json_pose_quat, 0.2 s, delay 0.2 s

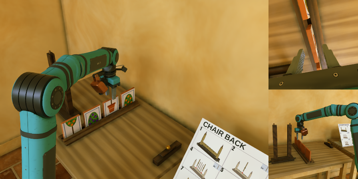R 624 432 139, 0 -1 -100, 12 -99 0, 44. Camera 56 -557 911, 49 68 -55, 81 -59 0
{"arm": {"position": [0.624, 0.432, 0.139], "rotation": [0.003, 0.998, 0.059, -0.002], "gripper": 0.044}}

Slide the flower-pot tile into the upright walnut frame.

{"arm": {"position": [0.626, 0.433, 0.110]}}
